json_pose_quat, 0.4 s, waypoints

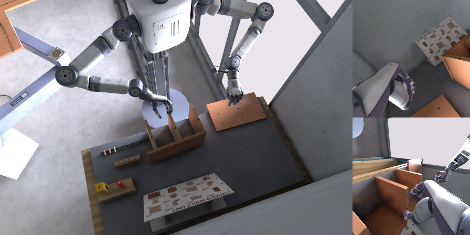R 435 -186 235, 75 -3 -66, -14 97 -21, 38, tips 15 21 124, 21 73 126, 4 73 125, -12 73 121, -27 75 109. L 550 164 244, 35 -21 -91, -88 27 -40, 0, tips 21 -44 80, 17 -48 125, 6 -44 74, -10 -40 66, -22 -39 60. Base. Camera 980 -393 1412, -38 20 -90, 46 89 0
{"right": {"position": [0.435, -0.186, 0.235], "rotation": [0.407, -0.110, 0.904, -0.068], "gripper": 0.038, "thumb": [0.015, 0.021, 0.124], "index": [0.021, 0.073, 0.126], "middle": [0.004, 0.073, 0.125], "ring": [-0.012, 0.073, 0.121], "little": [-0.027, 0.075, 0.109]}, "left": {"position": [0.550, 0.164, 0.244], "rotation": [0.081, -0.572, 0.793, -0.192], "gripper": 0.000, "thumb": [0.021, -0.044, 0.080], "index": [0.017, -0.048, 0.125], "middle": [0.006, -0.044, 0.074], "ring": [-0.010, -0.040, 0.066], "little": [-0.022, -0.039, 0.060]}, "base": [0.000, 0.000, 0.000]}

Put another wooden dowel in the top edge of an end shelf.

{"right": {"position": [0.438, -0.229, 0.255], "rotation": [0.407, -0.110, 0.904, -0.067], "index": [0.021, 0.074, 0.126], "middle": [0.004, 0.074, 0.125], "ring": [-0.012, 0.073, 0.122], "little": [-0.028, 0.075, 0.109]}, "left": {"position": [0.549, 0.163, 0.245], "rotation": [0.081, -0.572, 0.793, -0.191], "thumb": [0.021, -0.045, 0.080], "index": [0.017, -0.048, 0.124], "ring": [-0.010, -0.041, 0.067]}}
